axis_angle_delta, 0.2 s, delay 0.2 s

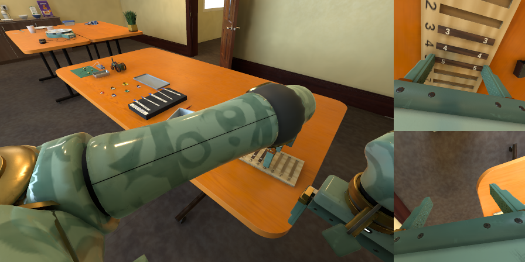R 438 -2 888, 0 -1 -100, 0 100 -1, 110. L 684 209 762, 0 0 -100, 98 18 0, 89. Camera 197 64 1225, 52 58 -63, 75 -66 0

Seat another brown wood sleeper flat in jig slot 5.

right position: 0.0 0.0 0.0
left position: 0.0 0.1 -0.1; gripper: 10.4
